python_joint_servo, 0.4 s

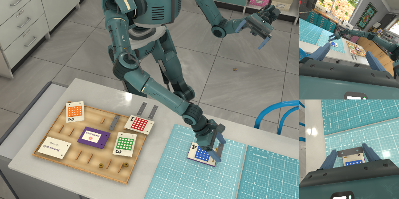R joints 83 32 -107 56 -76 32 -12, 697 -214 63, 53 32 -78, 51 -86 -1, 79. L joints 24 20 11 106 -80 88 -27, 464 168 288, 23 -97 -7, -92 -24 32, 110. Torso joints 342. Base. Camera 1073 -884 1136, -52 43 -74, 63 78 0
right.servo_j([1.445, 0.561, -1.859, 0.985, -1.320, 0.553, -0.204])
right.gripper.move(0.079)
left.servo_j([0.422, 0.346, 0.197, 1.856, -1.393, 1.531, -0.479])
left.gripper.move(0.110)
torso.move(0.342)
base.move(0.000, 0.000, 0.000)

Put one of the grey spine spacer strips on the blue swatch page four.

right.servo_j([1.452, 0.575, -1.869, 1.006, -1.330, 0.554, -0.190])
right.gripper.move(0.072)
